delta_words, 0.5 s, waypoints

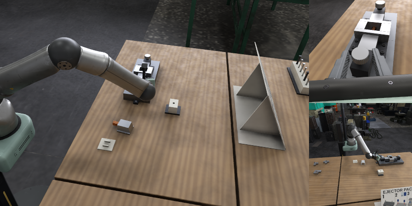R -33 766 1087, -15 39 91, 99 -1 17, 42. Base. Camera 1713, 3 64 77, 100 -5 0

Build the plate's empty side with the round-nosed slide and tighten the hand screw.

R away 1 tipnear 23 tipright 4 B500500500
